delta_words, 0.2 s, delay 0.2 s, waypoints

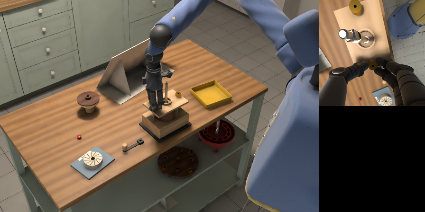R -13 1102 1321, -1 100 0, 33 0 -94, 14, tips 0 -19 176, 15 18 177, -15 17 177. Camera 2122, 1 64 76, 100 -1 0

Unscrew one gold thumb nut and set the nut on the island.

R left 1 up 3 near 1 ccw 24 close 14t500515494i500490496m500491497
